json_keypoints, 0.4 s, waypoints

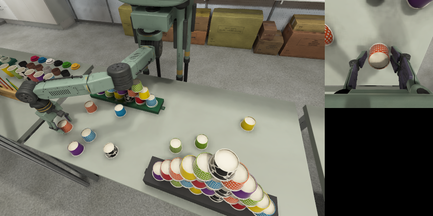R 774 -297 861, 0 0 -100, 100 0 0, 62. Base. Camera 994 373 1517, -57 -26 -78, -33 94 -7
{"arm": {"points": [773.5, -297.5, 981.0, 732.5, -297.4, 860.9, 814.8, -297.3, 861.0]}, "base": [0.0, 0.0, 0.000]}

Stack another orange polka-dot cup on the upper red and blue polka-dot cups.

{"arm": {"points": [773.5, -297.3, 981.0, 738.5, -297.4, 861.0, 808.7, -297.3, 861.0]}}
